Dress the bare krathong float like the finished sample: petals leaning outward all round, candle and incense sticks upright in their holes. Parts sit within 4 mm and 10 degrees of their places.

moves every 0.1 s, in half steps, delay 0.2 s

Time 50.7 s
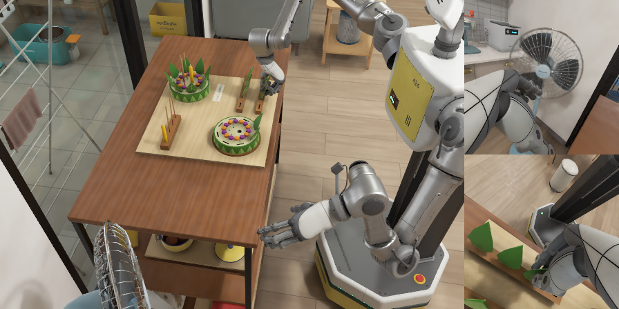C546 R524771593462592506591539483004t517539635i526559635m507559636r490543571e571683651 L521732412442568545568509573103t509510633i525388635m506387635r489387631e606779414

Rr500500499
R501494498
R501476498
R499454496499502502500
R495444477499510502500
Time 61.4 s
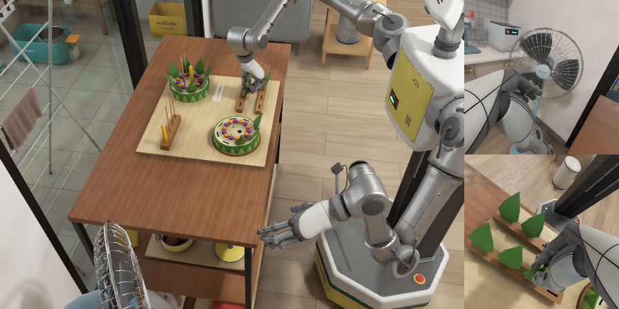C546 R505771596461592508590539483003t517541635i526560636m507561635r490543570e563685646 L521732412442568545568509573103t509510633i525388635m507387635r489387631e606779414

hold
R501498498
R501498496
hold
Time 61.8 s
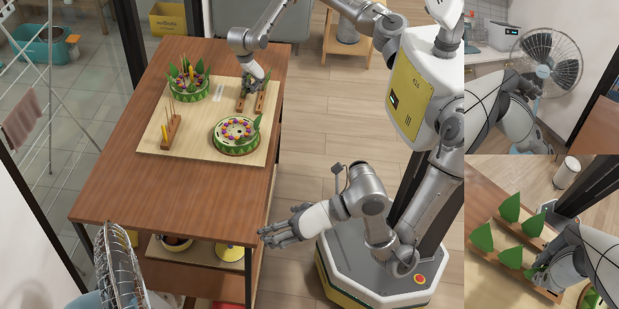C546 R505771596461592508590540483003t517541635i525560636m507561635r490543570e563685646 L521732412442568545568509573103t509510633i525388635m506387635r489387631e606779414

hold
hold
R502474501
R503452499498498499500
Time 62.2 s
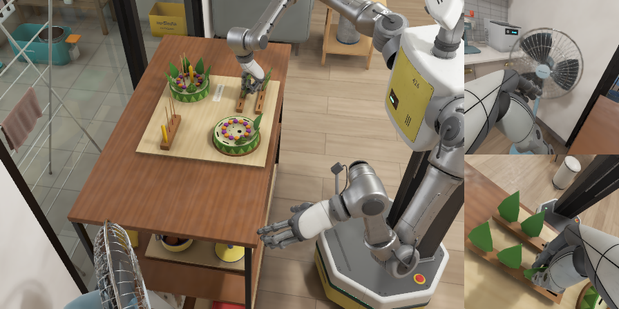C546 R505771596461592508590540483003t517541635i525560636m507561635r490543570e562685646 L521732412442568545568509573103t509510633i525388635m506387635r489387631e606779414

R504444489498490499500
R503448476500478500500
R503460465500470500500
R502472461501466498500
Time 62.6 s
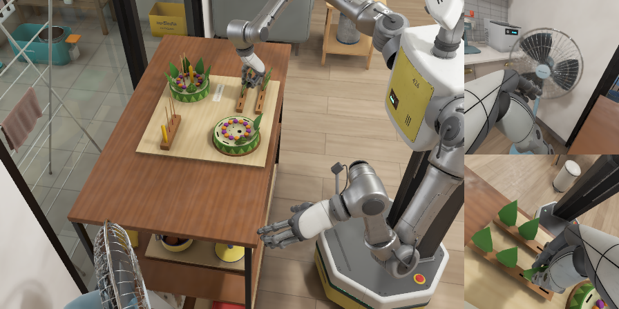C546 R505761594461592504591539490003t517541635i525560636m507561635r490543570e563682646 L521732412442568545567509573103t509510633i525388635m507387635r489387631e606779414

R502482461501464498500
R503484459501462498500e476494476
R504486459500462500500e475494473
R504488459500464500500
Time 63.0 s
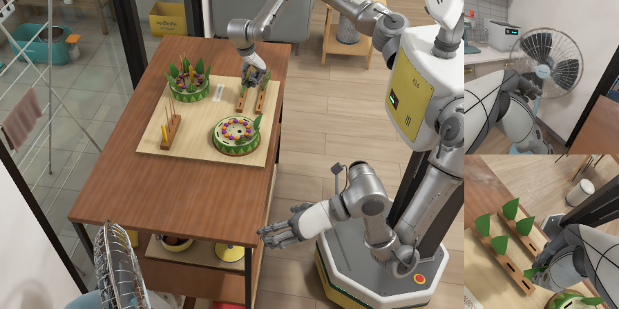C546 R505757585462592494591538514003t517541635i525560636m507561635r490543570e559681641 L521732412442568545567509573103t509510633i525388635m507387635r489387631e606779414

R503490459500464500500
R502490461501464498500
R502490461501462498500
R503492459500462500500
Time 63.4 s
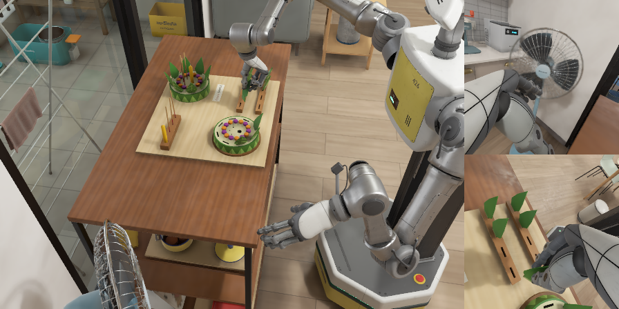C546 R506754576466593485585538538003t517541635i525560636m507561635r490543570e555680637 L521732412442568545567509573103t509510633i525388635m506387635r489387631e606779414

R503494459500462500500
R503494459500464500500
R502496461500464500500e477496467
R503498459500464500500e477500467
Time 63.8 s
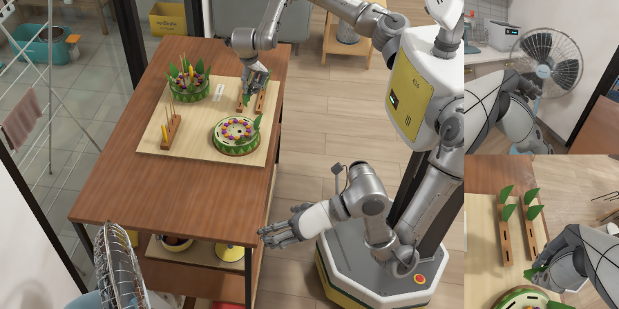C546 R506753567472593476571537560003t517541635i525560636m507561635r490543570e550681632 L521732412442568545567509573103t509510633i525388635m507387635r489387631e606779414

R502506461500464500500
R502512467500470500500
R502524480500480500500
R502528492
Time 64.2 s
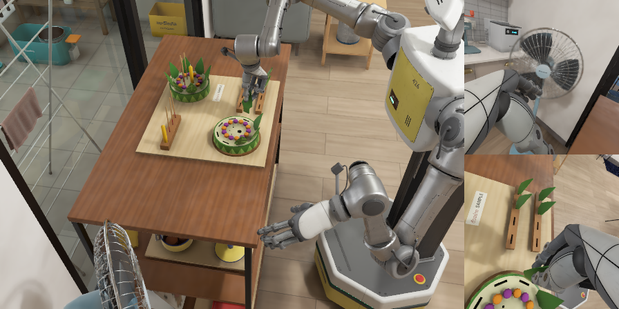C546 R506755559479593470554536576003t517541635i525560636m507561635r490543570e546682626 L521732412442568545567509573103t509510633i525388635m507387635r489387631e606779414

R503520499500498500500
hold
hold
hold
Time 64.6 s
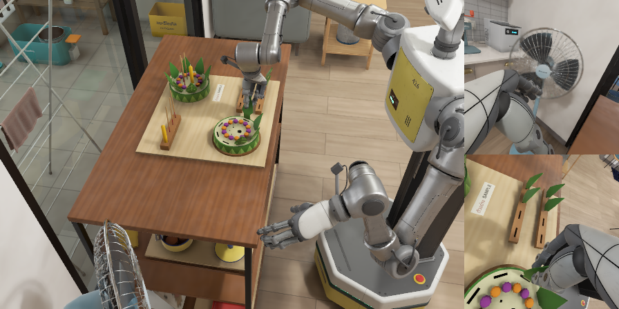C546 R506759558481593469551536578003t517541635i525560636m507561635r490543570e545684625 L521732412442568545567509573103t509510633i525388635m506387635r489387631e606779414

R500500500503498503500
R498500499505496504500
R500504500
R500508500
R502514501502500501500
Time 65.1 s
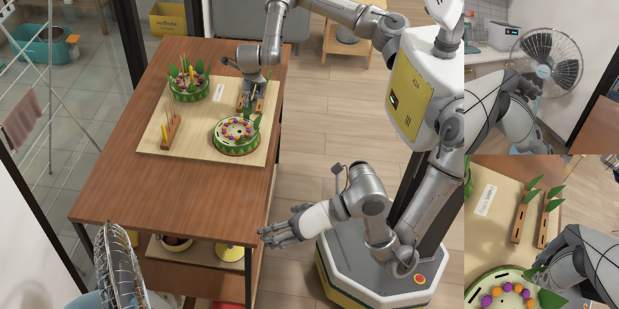C546 R505759557480594471549535580003t517541635i525560636m507561635r490543570e544685624 L521732412442568545567509573103t509510633i525388635m507387635r489387631e606779414

R502514501
R504510501
hold
hold
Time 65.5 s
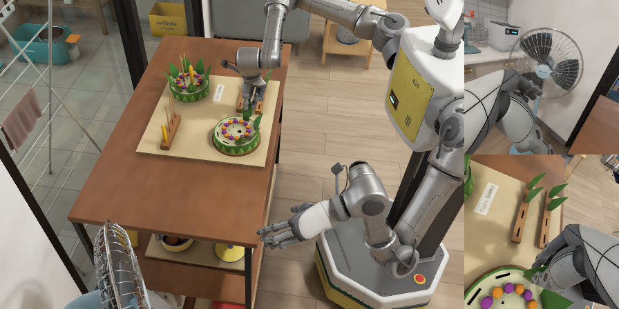C546 R505762558480594472549535580003t517541635i525560636m507561635r490543570e544686624 L521732412442568545568509573103t509510633i525388635m507387635r489387631e606779414

hold
R502506501
R502516501
R502518501
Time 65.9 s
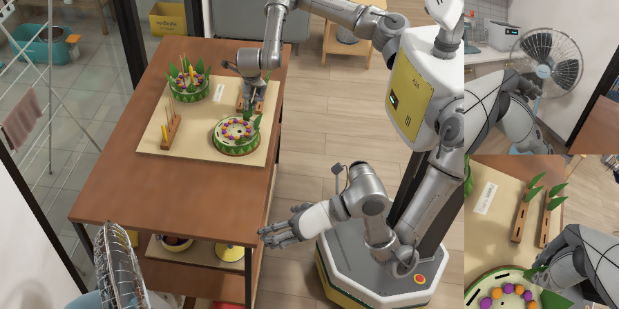C546 R505763558480594472549535580003t517541635i525560636m507561635r490543570e544687624 L521732412442568545568509573103t509510633i525388635m507387635r489387631e606779414

R503514499t500502499
Rt500501500m500499500
R502502501t500499500i500501500m500501500
hold
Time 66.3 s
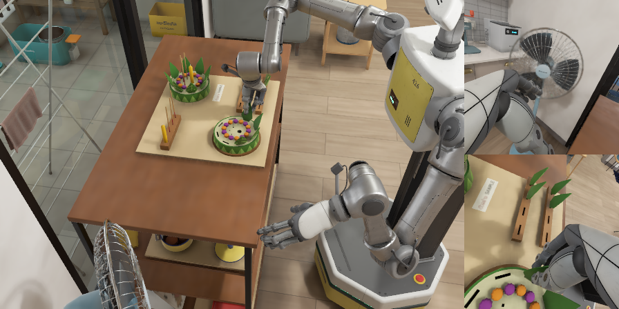C546 R506766557480594472549535580003t517541635i525560636m507561635r490543570e543689624 L521732412442568545568509573103t509510633i525388635m507387635r489387631e606779414

Rt500499500i500502500m500502500
Rt500498500
Rt499496500i500504500m500503500
Rt499495500i500505500m500505500r500500501
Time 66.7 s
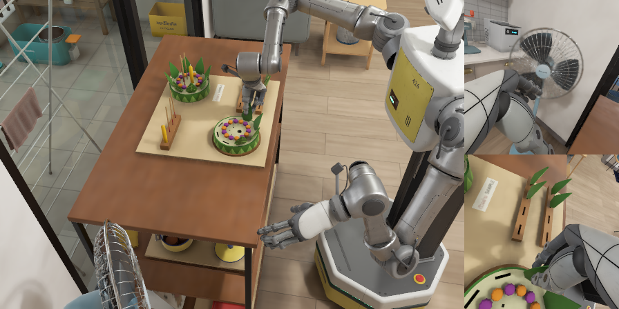C546 R505766558480594472549535580006t517540635i525562636m507563635r490543570e543689624 L521732412442568545568509573103t509510633i525388635m507387635r489387631e606779414

Rm500503500
Ri500502500
R504494501
R506476506
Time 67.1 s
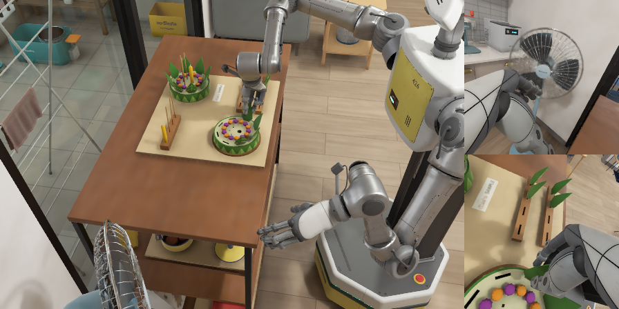C546 R505766558480594472549535580015t516535635i525566636m507567635r490543571e543689624 L521732412442568545568509573103t509510633i525388635m507387635r489387631e606779414

R512454514
R519436525500506500500e522458524
R525430535500514500500
R530446543498524499500
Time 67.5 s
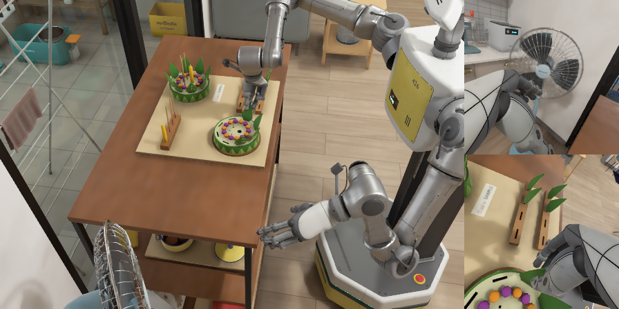C546 R507758560479594472550535579015t516535635i525566636m507567635r490543571e546684627 L521732412442568545568509573103t509510633i525388635m506387635r489387631e606779414

R531474548498534499500
R530490550498538499500
R529496549498538499500
R529498549498538499500
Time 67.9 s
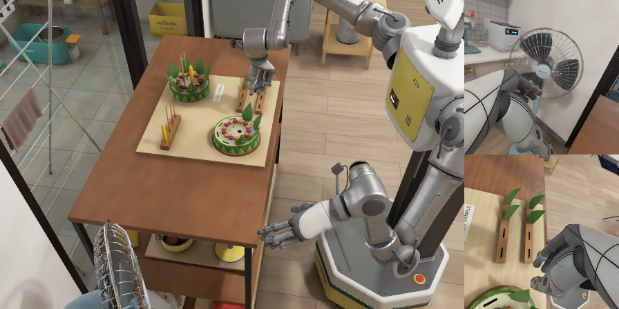C546 R513751570473593476566536566015t516535635i525566636m507566635r490543571e554678636 L521732412442568545568509573103t509510633i525388635m507387635r489387631e606779414

R529498549500538500500
R531500548499538502500
R530502545497538501500
R529502547498538499500
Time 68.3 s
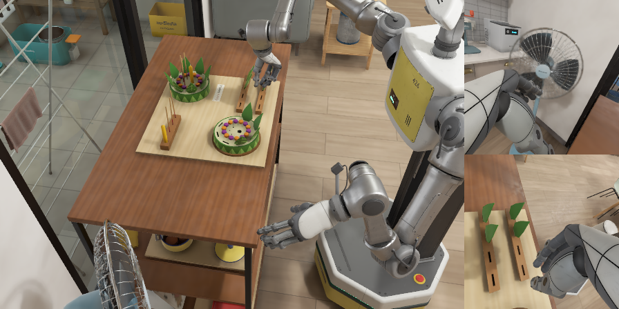C546 R519751580466593484581537545015t516535635i525566636m507566635r490543571e563677644 L521732412442568545568509573103t509510633i525388635m506387635r489387631e606779414

R529502547500538500500
R529504547499538502500
R528506544499538502500
R527506546499538502500
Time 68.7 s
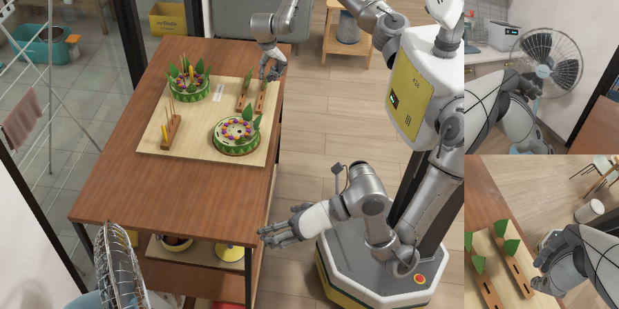C546 R524752590462592493590539520015t516535635i525566636m507566635r490543571e573676651 L521732412442568545568509573103t509510633i525388635m506387635r489387631e606779414

R527510546499538502500
R526512544497536501500
R521518540498534499500
R514522530500524500500
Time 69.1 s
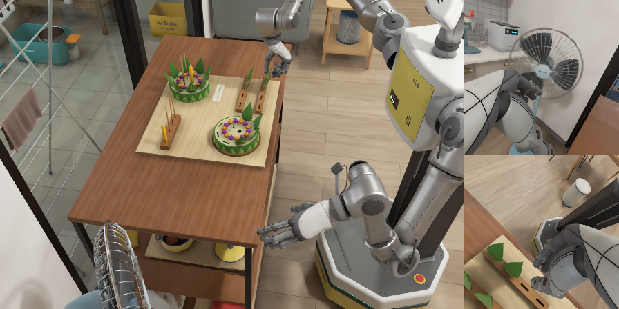C546 R530754600460592502592540495015t516535635i525566636m507566635r490543571e583676657 L521732412442568545568509573103t509510633i525388635m506387635r489387631e606779414

R505524518502514501500
R502516507500506500500
hold
hold
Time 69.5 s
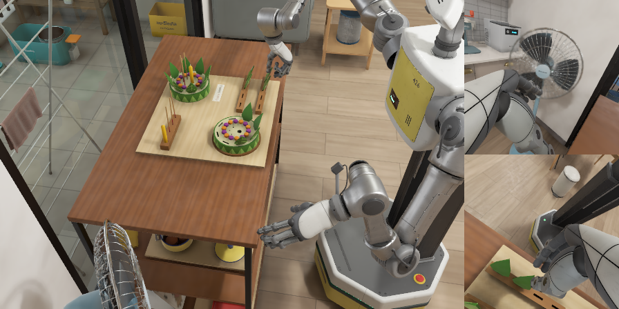C546 R531759605461592507590540483015t516535635i525566636m507566635r490543571e587676659 L521732412442568545568509573103t509510633i525388635m507387635r489387631e606779414

hold
R496512501
R489530503e480506491
R482542503
R482542503
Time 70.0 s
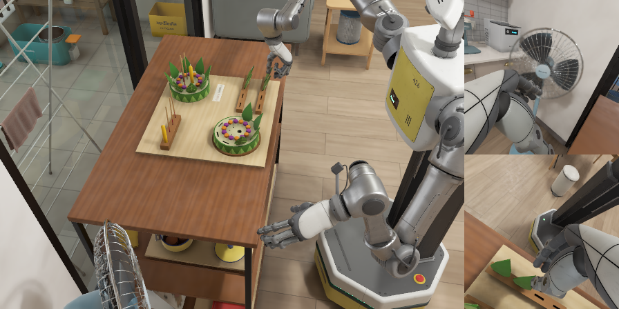C546 R530761605461592507590540483015t516535635i525566636m507566635r490543571e585677658 L521732412442568545567509573103t509510633i525388635m506387635r489387631e606779414

R487536502
R491526501497500501500
R496512501
R501504498
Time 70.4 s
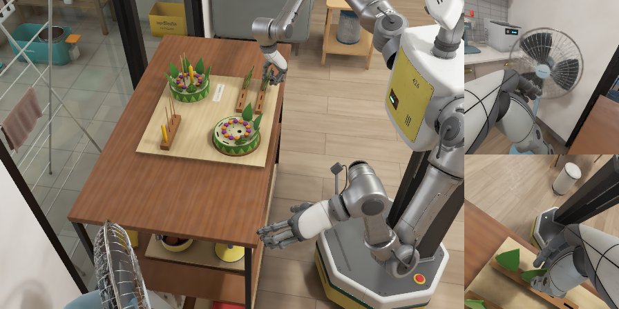C546 R527770606461592507590539483015t516535635i525566636m507566635r490543571e581680657 L521732412442568545568509573103t509510633i525388635m507387635r489387631e606779414

hold
R503498499t501504500i500497500m500498500
Rt501507500i500494500m500495500
Ri500494500m500495500
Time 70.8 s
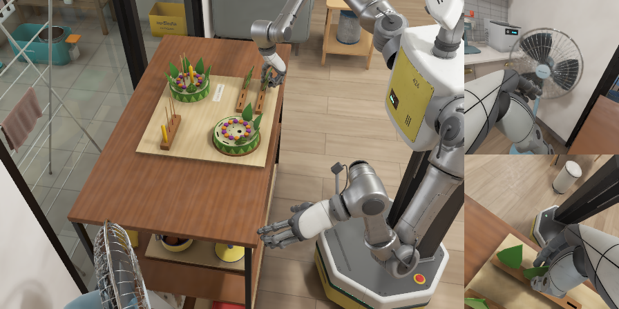C546 R526771606461592506590539483015t516535635i525566636m507566635r490543571e581680657 L521732412442568545567509573103t509510633i525388635m506387635r489387631e606779414

Rt501506500i500494500m500495500
Rt501505500i500494500m500495500
Rt500502499i500498499m500499500
Rt500503498
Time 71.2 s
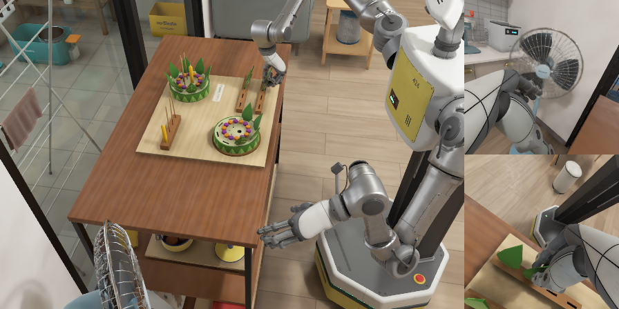C546 R526771606461592506590539483003t517541635i526560636m507561636r490543571e581680657 L521732412442568545568509573103t509510633i525388635m507387635r489387631e606779414

Rr500500499
hold
Rm500499499
hold
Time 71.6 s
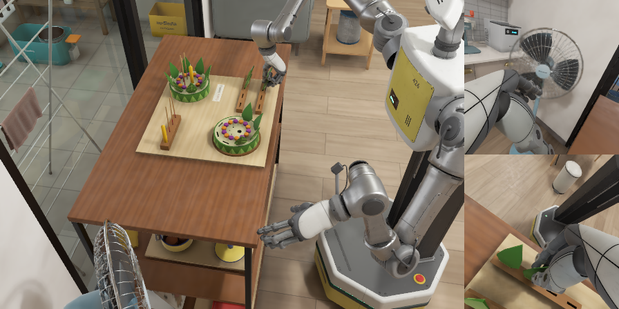C546 R526771606461592506590539483003t517541634i526560636m507561636r490543570e581680657 L521732412442568545568509573103t509510633i525388635m506387635r489387631e606779414

R503494499
R503472499
R499450496501502498500
R491436481501512498500
R483434461501524498500
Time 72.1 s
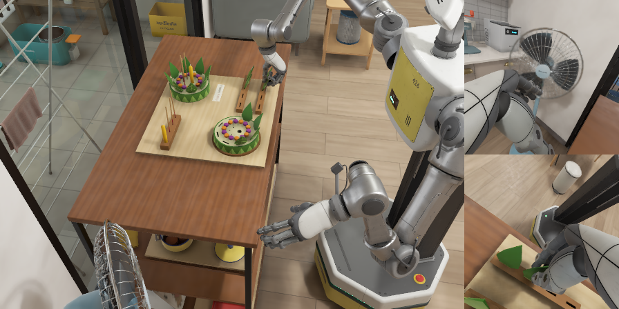C546 R526768606461592506590539482003t517541634i526560636m507561635r490543570e582679657 L521732412442568545568509573103t509510633i525388635m506387635r489387631e606779414

R477444447500534500500
R473458441500538500500
R471468438500540500500
R469472438500540500500
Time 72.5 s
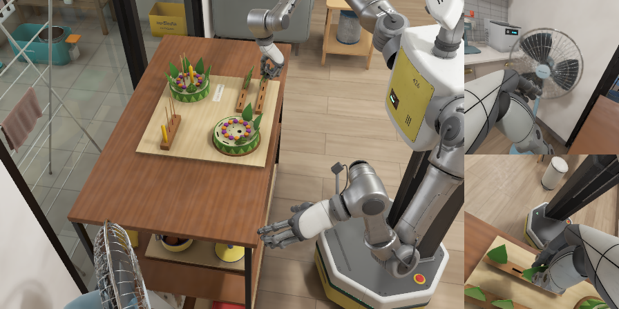C546 R522755598464592513586539466003t517542634i526560636m507561635r490543570e576677653 L521732412442568545567509573103t509510633i525388635m506387635r489387631e606779414

R471476438500540500500e453494464
R471478438500540500500e453492462
R472480437498540499500e455498463
R473482439498538499500e458498461
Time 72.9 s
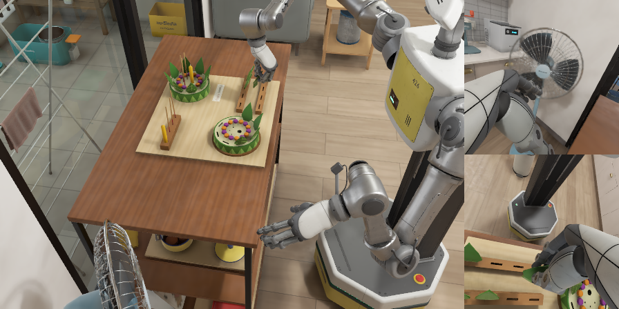C546 R515750586470592524572539443003t517542634i526560636m507561635r490543570e567675646 L521732412442568545567509573103t509510633i525388635m507387635r489387631e606779414

R471482440500538500500
R471482438499540502500
R471484438499540502500
R471484440497540501500
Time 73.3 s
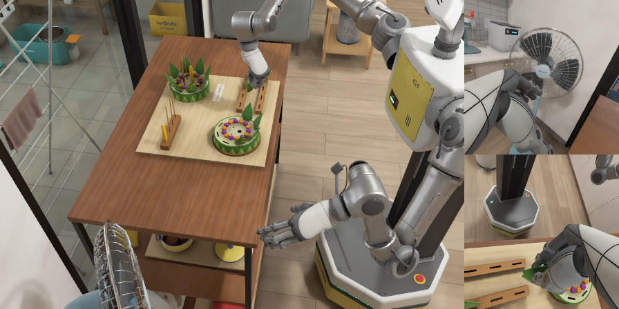C546 R509747573478592531554538425003t517542634i526560636m507561635r490543570e558675639 L521732412442568545567509573103t509510633i525388635m507387635r489387631e606780414

R471486440498540499500
R471486440498540499500
R471488440499540502500
R471490440499540502500e469492452
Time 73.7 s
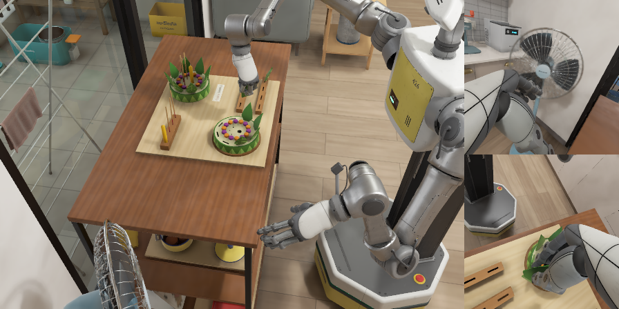C546 R503744561489593536529537412003t517542634i526560636m507561635r490543570e551674630 L521732412442568545567509573103t509510633i525388635m506387635r489387631e606780414

R472490443499538502500e471488451
R470492442497538501500
R470496442497540501500
R470498442499540502500
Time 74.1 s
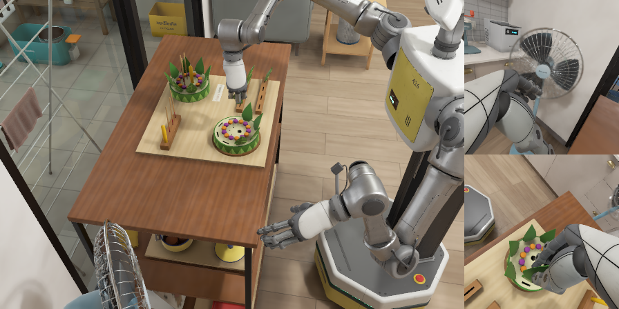C546 R496742548500593538503538407003t517542634i526560636m507561635r490543570e545672620 L521732412442568545567509573103t509510633i525388635m506387635r489387631e606779414

R472502443499540502500
R472508443499538502500
R472516443499538502500
R471528445497538501500
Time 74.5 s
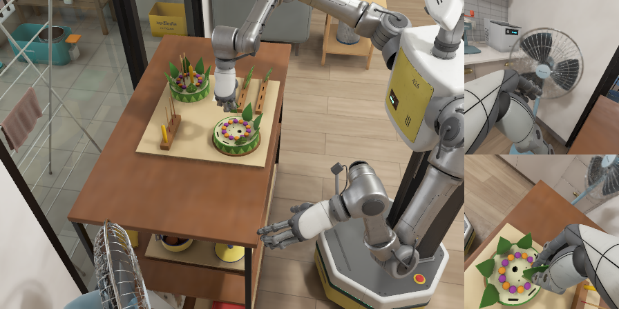C546 R490742536511593536476537410003t517542634i526560636m507561635r490543570e540673610 L521732412442568545567509573103t509510633i525388635m506387635r489387631e606779414

R475550452497534501500e476522448
R480568462499528502500
R490564478499516502500
R498548493499506502500
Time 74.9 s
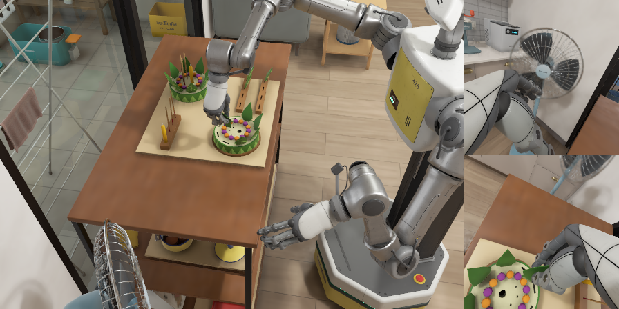C546 R484750525520593531454537419003t517542634i526560636m507561635r490543570e535676600 L521732412442568545567509573103t509510633i525388635m507387635r489387631e606779414

R503526503
hold
hold
hold
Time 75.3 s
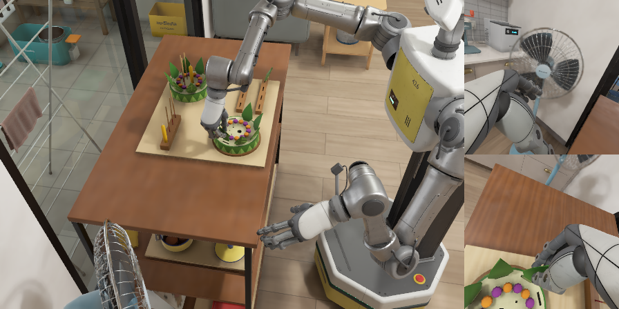C546 R483759523520593530449537422003t517542634i526560636m507561635r490543570e534680598 L521732412442568545567509573103t509510633i525388635m506387635r489387631e606779414

hold
hold
hold
R501500503
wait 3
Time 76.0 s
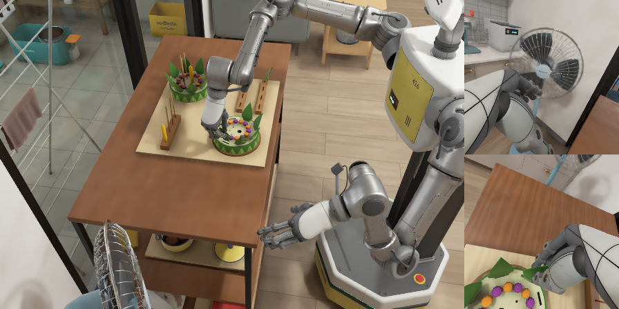C546 R483759523520593530449536422003t517542634i526560636m507561635r490543570e534680599 L521732412442568545567509573103t509510633i525388635m507387635r489387631e606779414

R503498503496500505500
R505500504494500511500
R505504504495500509500
R503508503
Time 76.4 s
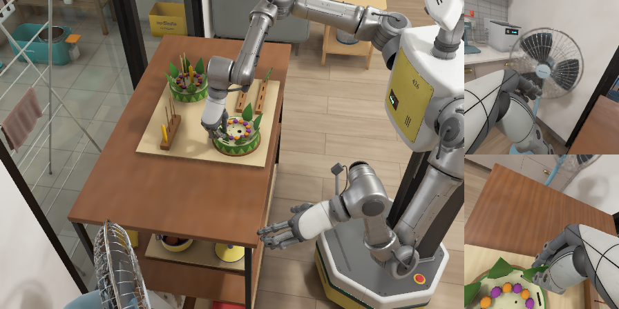C546 R483759523517594528448533421003t517542634i526560636m507561635r490543570e534680601 L521732412442568545568509573103t509510633i525388635m506387635r489387631e606779414

R502514501
R502514501
R502510501
R504502501
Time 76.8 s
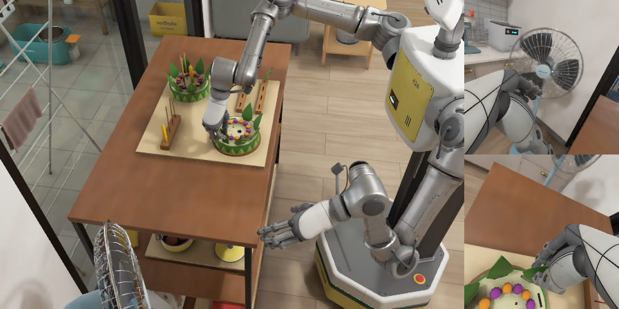C546 R483762523515595528448532421003t517542634i526560636m507561635r490543570e534682602 L521732412442568545568509573103t509510633i525388635m507387635r489387631e606779414

hold
hold
R502506501
R502516501e496508492
